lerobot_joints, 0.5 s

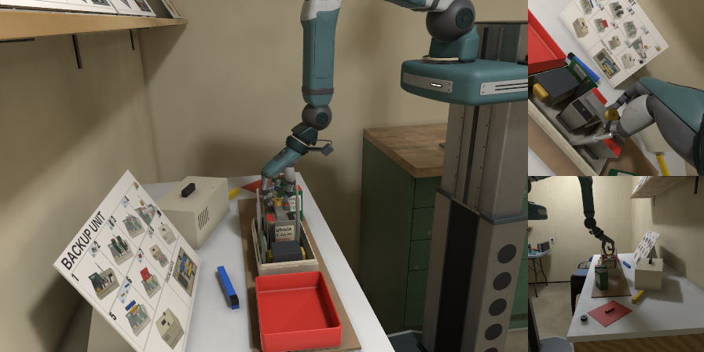R joints -1 59 119 -35 -2, 533 25 145, 0 -3 -100, 100 6 0, 15, tips 15 27 124, 16 70 125, 7 44 71. Torso joints 952. Camera 785 1007 587, -20 -92 -35, -97 23 -5
{"j1.pos": -1.3, "j2.pos": 59.4, "j3.pos": 118.6, "j4.pos": -35.0, "j5.pos": -2.4, "grip.pos": 15, "thumb_x.pos": 14.9, "thumb_y.pos": 27.2, "thumb_z.pos": 124.3, "index_x.pos": 15.7, "index_y.pos": 69.6, "index_z.pos": 124.8, "middle_x.pos": 6.8, "middle_y.pos": 44.0, "middle_z.pos": 70.7, "t1.pos": 952.5}

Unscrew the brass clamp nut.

{"j1.pos": -1.3, "j2.pos": 59.4, "j3.pos": 118.6, "j4.pos": -35.0, "j5.pos": -2.4, "grip.pos": 0, "thumb_x.pos": 13.5, "thumb_y.pos": 44.0, "thumb_z.pos": 121.0, "index_x.pos": 18.3, "index_y.pos": 52.0, "index_z.pos": 121.1, "middle_x.pos": 6.7, "middle_y.pos": 44.0, "middle_z.pos": 70.4, "t1.pos": 952.5}
